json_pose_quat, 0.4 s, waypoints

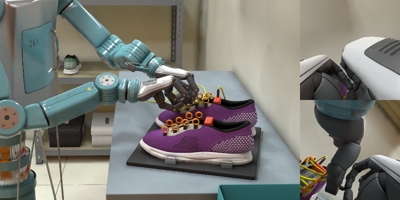R 615 -83 117, 75 14 -64, 64 8 77, 0, tips 18 38 107, 23 51 109, 7 44 63. L 614 -58 108, 39 -35 -85, -91 -4 -40, 0, tips 18 -36 106, 19 -52 108, 7 -44 64. Base. Camera 839 -1374 555, -23 92 -31, 97 25 1
{"right": {"position": [0.615, -0.083, 0.117], "rotation": [0.262, 0.591, 0.687, 0.331], "gripper": 0.000, "thumb": [0.018, 0.038, 0.107], "index": [0.023, 0.051, 0.109], "middle": [0.007, 0.044, 0.063]}, "left": {"position": [0.614, -0.058, 0.108], "rotation": [0.021, -0.669, 0.691, -0.271], "gripper": 0.000, "thumb": [0.018, -0.036, 0.106], "index": [0.019, -0.052, 0.108], "middle": [0.007, -0.044, 0.064]}, "base": [0.000, 0.000, 0.000]}

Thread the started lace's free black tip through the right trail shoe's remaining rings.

{"right": {"position": [0.615, -0.082, 0.116], "rotation": [0.262, 0.591, 0.688, 0.331], "gripper": 0.003, "thumb": [0.018, 0.031, 0.107], "index": [0.019, 0.060, 0.108], "middle": [0.007, 0.043, 0.066]}, "left": {"position": [0.614, -0.058, 0.109], "rotation": [0.021, -0.669, 0.691, -0.272], "thumb": [0.018, -0.040, 0.104], "index": [0.020, -0.048, 0.105], "middle": [0.007, -0.046, 0.062]}}
